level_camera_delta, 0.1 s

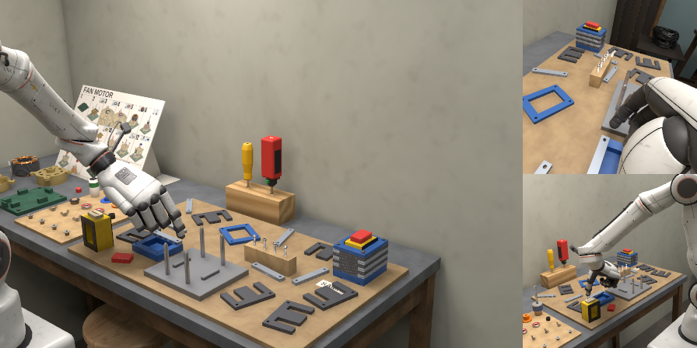R -246 625 1424, 28 92 28, 73 -2 -68, 62, tips 21 9 177, 21 124 178, 9 62 105, -14 57 94, -30 56 84. Base. Camera 1496, -1 33 94, 100 2 0

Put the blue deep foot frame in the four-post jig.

R493503494479500521506t500496500i500503500m500500500r500500500l501499501 B500500500
